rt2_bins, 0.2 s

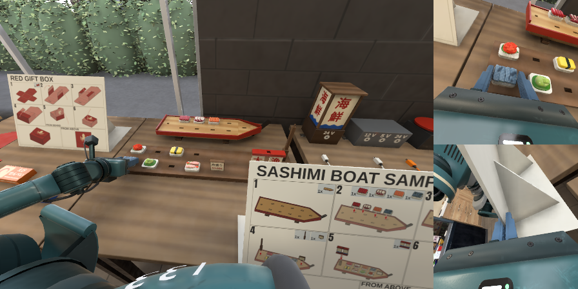R 337 -363 907, -46 77 -44, 83 21 -51, 3. L 390 479 799, 80 21 -56, 25 -97 0, 51. Base. Head 20 40. Camera 110 29 1219, 73 26 -64, 34 -94 0

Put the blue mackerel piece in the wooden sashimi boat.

0 128 128 128 128 128 128 254 128 128 128 129 128 128 163 128 128 128 128 128
